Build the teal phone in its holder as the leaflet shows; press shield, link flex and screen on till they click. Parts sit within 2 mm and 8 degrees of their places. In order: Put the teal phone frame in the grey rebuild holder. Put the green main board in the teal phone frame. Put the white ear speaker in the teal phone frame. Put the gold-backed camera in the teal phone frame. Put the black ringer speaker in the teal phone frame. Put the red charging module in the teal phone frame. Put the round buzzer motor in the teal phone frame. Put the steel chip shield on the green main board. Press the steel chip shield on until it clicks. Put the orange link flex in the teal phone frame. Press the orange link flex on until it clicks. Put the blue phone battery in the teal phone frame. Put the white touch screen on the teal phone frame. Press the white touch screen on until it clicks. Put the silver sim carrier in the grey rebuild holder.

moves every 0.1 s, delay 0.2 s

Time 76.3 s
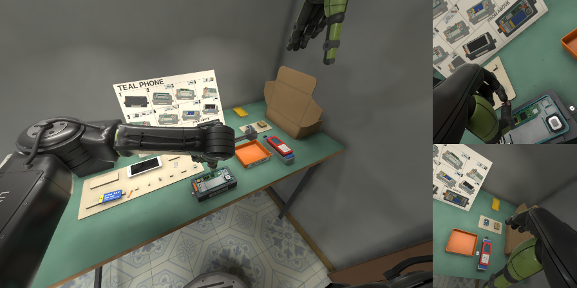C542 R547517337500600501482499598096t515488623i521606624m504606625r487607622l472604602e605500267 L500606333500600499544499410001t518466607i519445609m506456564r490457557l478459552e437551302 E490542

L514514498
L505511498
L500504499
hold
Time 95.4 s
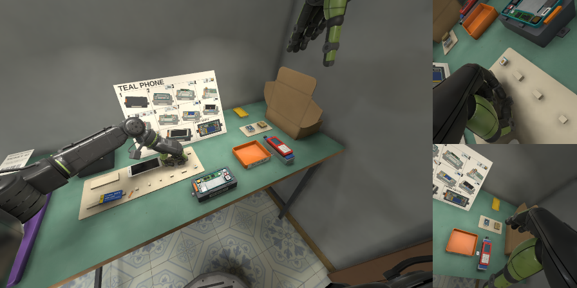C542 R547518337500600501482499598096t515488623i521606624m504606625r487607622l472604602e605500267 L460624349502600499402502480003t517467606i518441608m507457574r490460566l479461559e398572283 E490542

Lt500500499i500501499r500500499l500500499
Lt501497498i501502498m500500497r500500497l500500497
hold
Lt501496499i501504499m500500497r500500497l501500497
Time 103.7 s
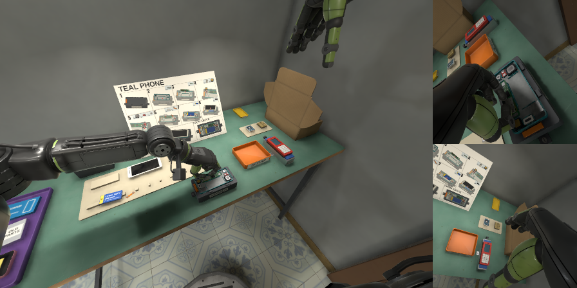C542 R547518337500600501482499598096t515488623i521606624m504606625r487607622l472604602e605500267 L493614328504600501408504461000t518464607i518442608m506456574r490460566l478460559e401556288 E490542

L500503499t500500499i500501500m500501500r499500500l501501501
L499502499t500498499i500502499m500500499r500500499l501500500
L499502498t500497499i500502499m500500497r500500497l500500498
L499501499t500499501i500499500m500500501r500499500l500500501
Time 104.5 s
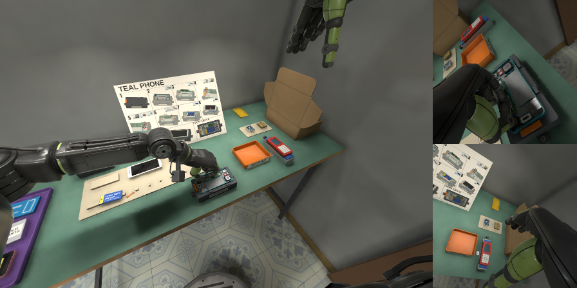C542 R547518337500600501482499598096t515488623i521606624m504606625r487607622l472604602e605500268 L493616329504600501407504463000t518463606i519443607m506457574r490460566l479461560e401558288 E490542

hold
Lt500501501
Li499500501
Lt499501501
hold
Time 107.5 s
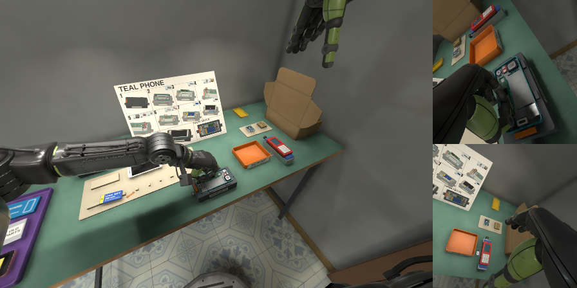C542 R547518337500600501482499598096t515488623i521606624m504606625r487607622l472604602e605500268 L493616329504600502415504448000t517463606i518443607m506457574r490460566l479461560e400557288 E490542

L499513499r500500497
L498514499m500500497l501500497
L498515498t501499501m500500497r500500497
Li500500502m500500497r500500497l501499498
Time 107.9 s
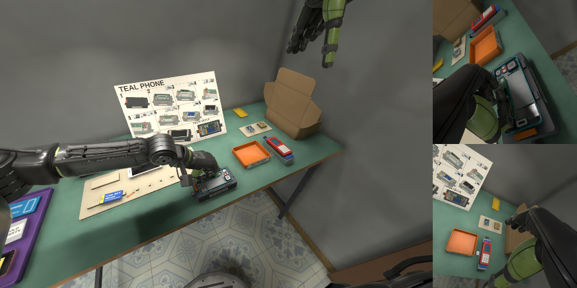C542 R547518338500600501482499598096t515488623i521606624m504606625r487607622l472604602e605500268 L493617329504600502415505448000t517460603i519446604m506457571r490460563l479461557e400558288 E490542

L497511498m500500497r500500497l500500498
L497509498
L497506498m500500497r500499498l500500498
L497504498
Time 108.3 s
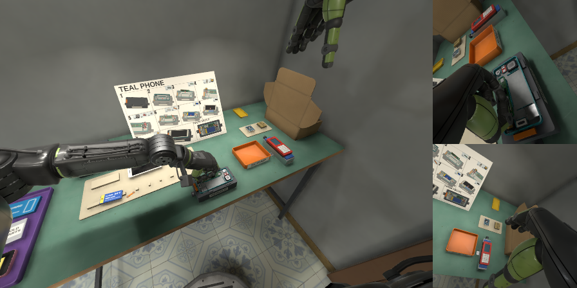C542 R547518337500600501482499598096t515488623i521606624m504606625r487607622l472604602e605500268 L493617329504600502415505448000t517460602i519445604m506456568r490460560l479460555e400558288 E490542

L498502498m500499498r500499498l500499498
L498500498m500499498r499499499
L498497498t500500501r499499499l500499499
L498495498t500500501m500500499
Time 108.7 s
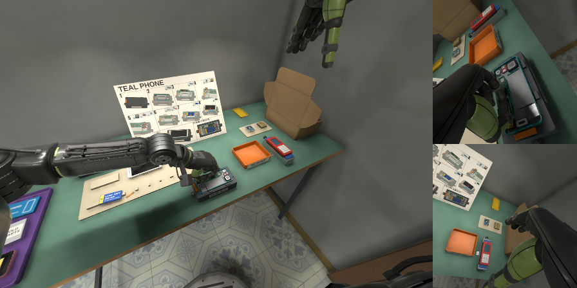C542 R547518337500600501482499598096t515488623i521606624m504606625r487607622l472604602e605500268 L493617328503600501415504448000t518460604i519445605m506456565r490459558l479460553e400557287 E490542

L498494498t500503502i499497502m500501510r500501508l501502507
L499495499m500502509
Li499498501m500501506l500501506
Lm500500502
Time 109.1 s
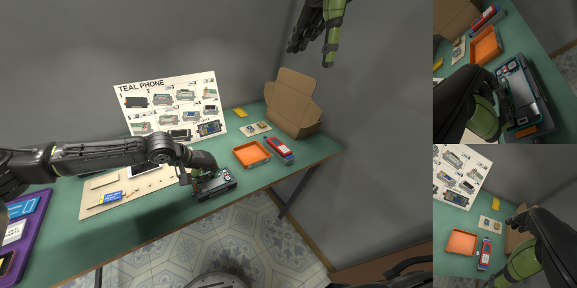C542 R547518337500600501482499598096t515488623i521606624m504606625r487607622l472604602e605500267 L492615328503600501415503448000t518462606i519443608m506457572r490460564l479461558e400556287 E490542

Lm500499502
L499498499t500505500i500496500
L497491498500498500500t499513500i498486500
L493484497500495500500t499513500
L484479494500489500500t499510501
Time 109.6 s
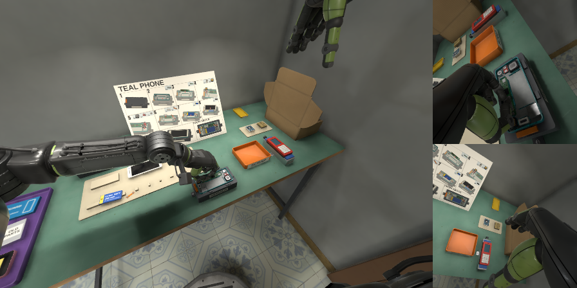C542 R547518337500600501482499598096t515488623i521606624m504606625r487607622l472604602e605500267 L492615328503600501415503448002t518465606i518440608m507457574r490460566l478461560e400556287 E490542

L473478490499482501500t500504500e481484484
L464482487498476502500t500502500e477483479
L458487485497473503500
L456493485496471503500
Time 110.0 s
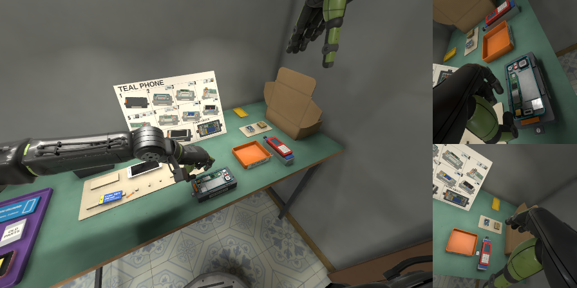C542 R547518337500600501482499598096t515488623i521606624m504606625r487607622l472604602e605500267 L483606325502600501428502431020t517477607i517429608m507456574r490460566l478461560e392549280 E490542

L456496486496471502500
L456500486496471502500
L456503486496471502500e483498477
L455507485495471501500e485498476
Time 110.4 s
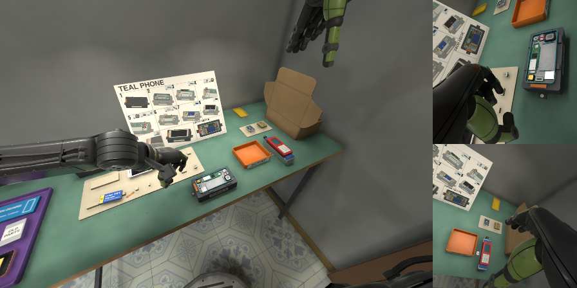C542 R547518337500600501482499598096t515488623i521606624m504606625r487607622l472604602e605500268 L464603319499600495464495407020t517478606i517429608m507456574r490460566l478461560e383548269 E490542

L456510485495471501500e484504476
L455514485495470500500e487507476
L456518486496471500500
L463522488497476500500
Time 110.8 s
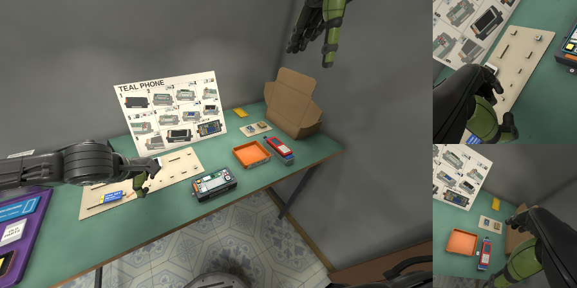C542 R547518337500600501482499598096t515488623i521606624m504606625r487607622l472604602e606500268 L445607312502599488508488401020t517478606i517429608m507456574r490460566l478461560e376549258 E490542

L472525490498482500500
L484522494499489500500
L493516497
L498508499500499501500
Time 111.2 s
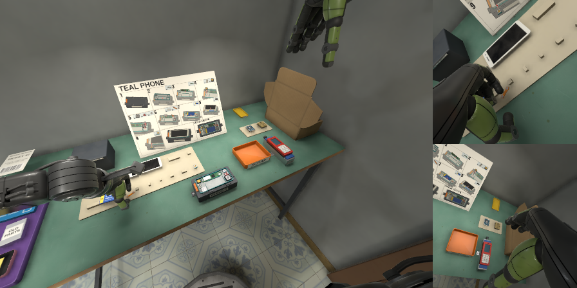C542 R547518337500600501482499598096t515488623i521606624m504606625r487607622l472604602e606500268 L430617307507599486540484410020t517478606i517429608m507456574r490460566l478461560e373554250 E490542

hold
L501499500
hold
hold
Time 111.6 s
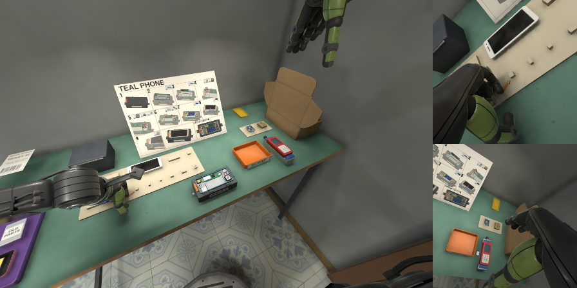C542 R547518337500600501482499598096t515488623i521606624m504606625r487607622l472604602e606500268 L429620307507599486542484411020t517478606i517429608m507456574r490460566l478461560e373555251 E490542

hold
hold
L501499500
hold
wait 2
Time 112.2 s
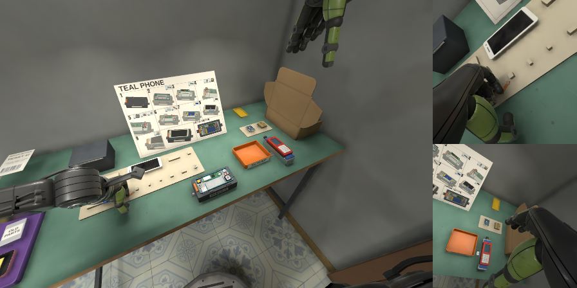C542 R547518337500600501482499598096t515488623i521606624m504606625r487607622l472604602e606500268 L430620307507599486542484411020t517478606i517429608m507456574r490460566l478461560e373555251 E490542

L500493500500498500500t500490500i501511500
L500488501500496500500t500498500i500502499m500500499l501500499
L500488503502493501500t500496499i500503498m500500497r500500497l501500497
L499490505504490502500t501494500i501505500m499500500r500500501l501500500
L498493506504488502500t500502500i500504500r500500501
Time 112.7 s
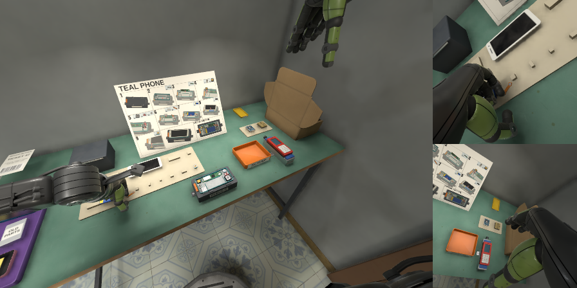C542 R547518337500600501482499598096t515488623i521606624m504606625r487607622l472604602e606500268 L430617308507599486546485412013t517473606i517434608m507456574r490460566l479461559e373554252 E490542

L498496507504486503500t501500500i500503501m500500502
L498500508505485504500t500498500i500502500e509500519
L498504507505486504500t500497500e510500519
L498507506504488503500t500496500
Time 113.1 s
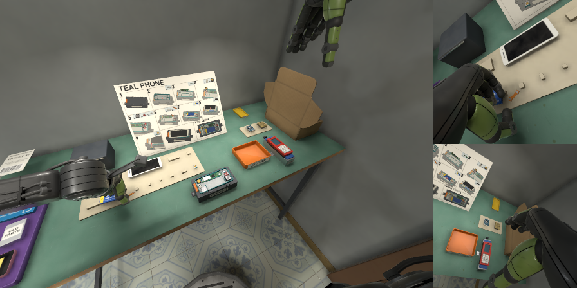C542 R547518337500600501482499598096t515488623i521606624m504606625r487607622l472604602e606500268 L429615312505600494563492423010t518472606i518437608m506457574r490460566l479461560e376554259 E490542

L499509505503490502500t500499499i500502499m500500499r500500499
L499509503501493501500t501497498i501504498m500500497r500500497l500500498
L499508501500496501500t500501500i500501500m499500500r500500499l499500500
L500505500t500498500i500502500m500500499r500500499l500500499
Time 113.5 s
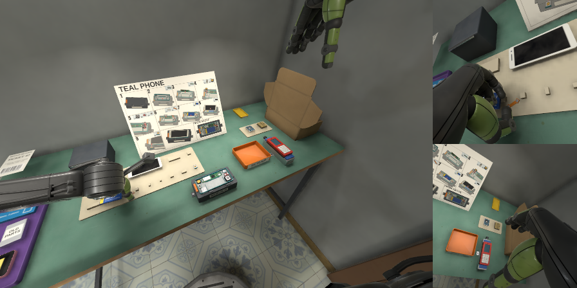C542 R547519337500600501482499598096t515488623i521606624m504606625r487607622l472604602e606500268 L428619315501600499575499434005t518468606i518439607m506457574r490460566l479461560e379556264 E490542

Lt500501501i500500501m500500502r500500502l500500501
Lt500499501i500499501
hold
hold
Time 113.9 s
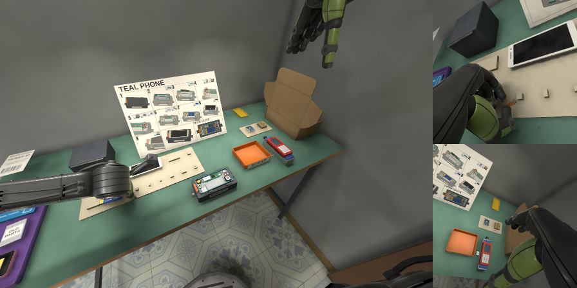C542 R547518337500600501482499598096t515488623i521606624m504606625r487607622l472604602e606500268 L427621315500600499577499436004t518467606i518440608m506457574r490460566l478461559e380557265 E490542

L500501499501500500500
L499504499501500501500
L499505499501500502500
L499504499
L499504499
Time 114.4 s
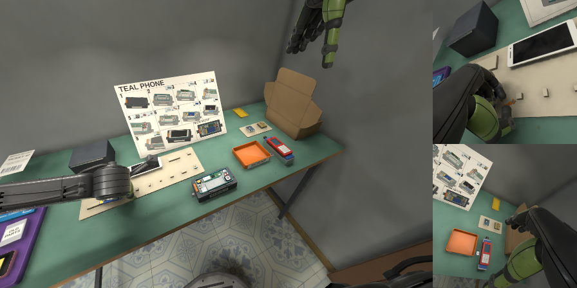C542 R547518337500600501482499598096t515488623i521606624m504606625r487607622l472604602e606500268 L427623315499600500577501436004t518467607i518439608m506457574r490460566l478461559e380558266 E490542

L500505500
L500505499
L500504499
L500499499
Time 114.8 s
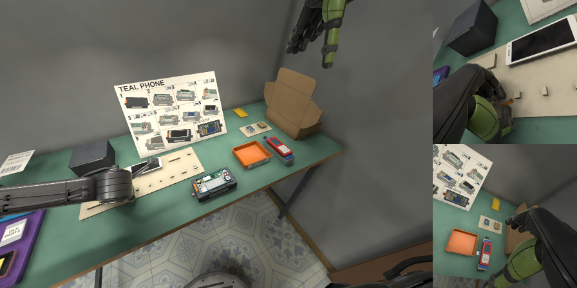C542 R547518337500600501482499598096t515488623i521606624m504606625r487607622l472604602e606500268 L427625315498600501577502436004t518467606i518439608m506457574r490460566l478461559e380559266 E490542

hold
hold
hold
hold
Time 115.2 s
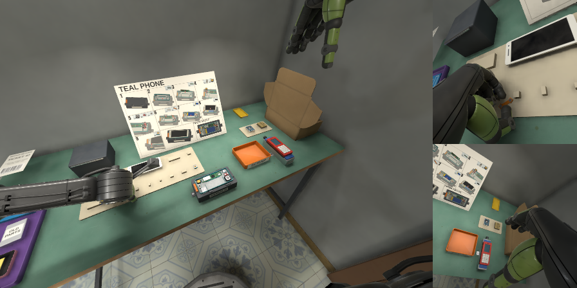C542 R547519337500600501482499598096t515488623i521606624m504606625r487607622l472604602e606500268 L427625315499600501577502436004t518467607i518440608m506457574r490460566l478461559e380559266 E490542

hold
Lt499496500i500505500
Lt500496500
L500500499t500496500i501505500
Li501505500
Li501505500
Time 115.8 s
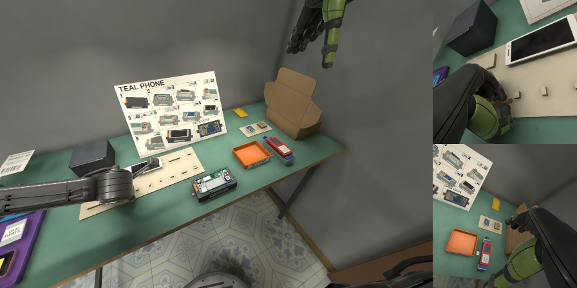C542 R547518337500600501482499598096t515488623i521606624m504606625r487607622l472604602e606500268 L427625315498600501577502436000t517463607i519443608m506457574r490460566l478461559e380559266 E490542

Lt500498500i500505500
Lt500497500
Lt500499498i500502498r500500499
Lt501496497i501503497m500500497r500500497l501500498
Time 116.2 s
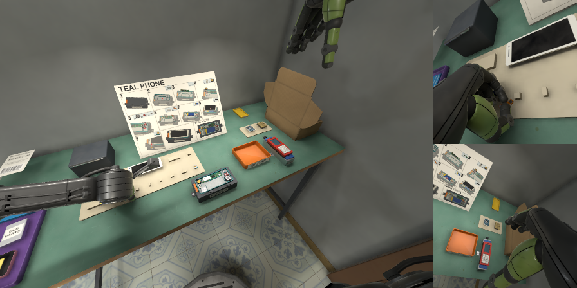C542 R547518337500600501482499598096t515488623i521606624m504606625r487607622l472604602e606500268 L427625315499600501577502436000t517462607i519447609m506457574r490460566l478461559e380559266 E490542

hold
Li501504499m500500497r500500497l501500497
Lm500500497r500500497
Li500504499m500500497r500500497l501500498
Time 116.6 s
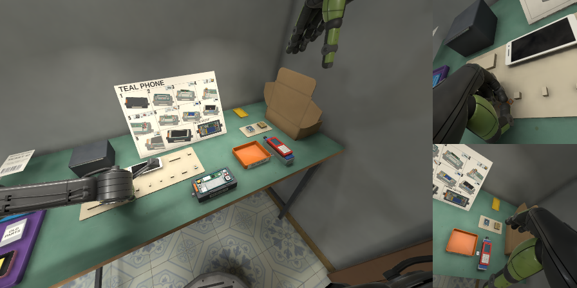C542 R547518337500600501482499598096t515488623i521606624m504606625r487607622l472604602e606500268 L427625315499600501577501436000t518462606i519447607m506457571r490460563l479461557e380559266 E490542

Lm500500497r500500497l500500498
hold
L500495499m500500497r500499498l500499498
L501487499
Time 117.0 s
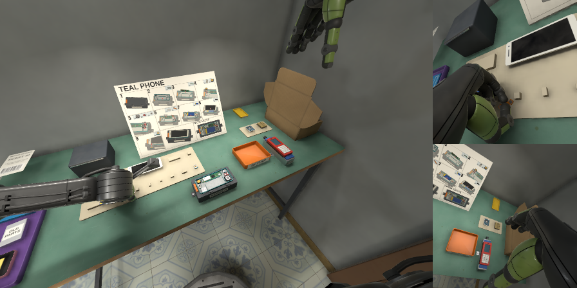C542 R547518337500600501482499598096t515488623i521606624m504606625r487607622l472604602e606500268 L427625315499600501577502436000t517463607i519448608m506457568r490460560l479461555e380559266 E490542

L509479501500503500500
L523475503500507500500t501495497m500499498r500499499l500499499
L537475506500511500500
L548479509500514499500e525489530
